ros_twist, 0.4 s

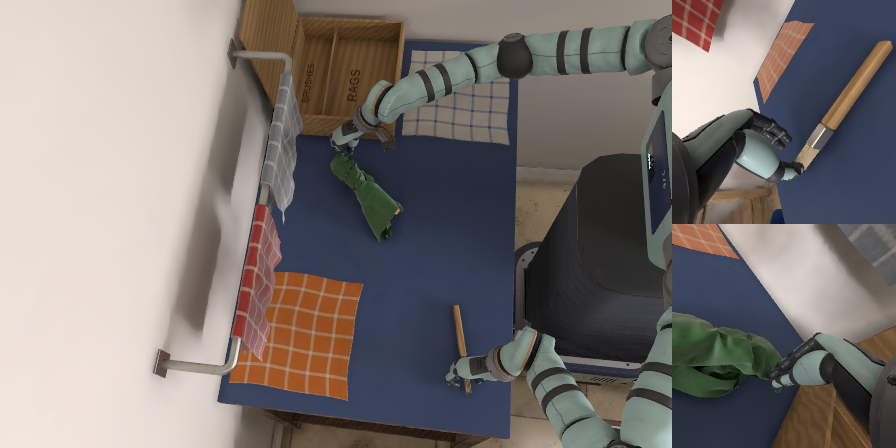R 698 -146 65, 0 0 -100, 98 18 0, 0, tips 10 33 106, 19 38 104, 5 45 107. L 394 351 45, -1 21 -98, -100 -9 0, 30, tips 13 -18 105, 18 -61 106, 3 -60 105. Base. Camera 519 560 1364, 13 -37 -92, -99 -12 -9

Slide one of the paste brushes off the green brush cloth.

right_twist: {linear: {x: 0.000, y: 0.000, z: 0.000}, angular: {x: 0.00, y: 0.00, z: 0.00}}
right_gripper: {position: 0.000}
right_thumb: {thumb_x: 0.000, thumb_y: 0.000, thumb_z: 0.000}
right_index: {index_x: 0.000, index_y: 0.000, index_z: 0.000}
right_middle: {middle_x: 0.000, middle_y: 0.000, middle_z: 0.000}
left_twist: {linear: {x: 0.064, y: -0.140, z: 0.056}, angular: {x: -0.30, y: -0.09, z: 0.26}}
left_gripper: {position: 0.030}
left_thumb: {thumb_x: 0.000, thumb_y: 0.000, thumb_z: 0.000}
left_index: {index_x: 0.000, index_y: 0.000, index_z: 0.000}
left_middle: {middle_x: 0.000, middle_y: 0.000, middle_z: 0.000}
cmd_vel: {linear: {x: 0.000, y: 0.000}, angular: {z: 0.000}}
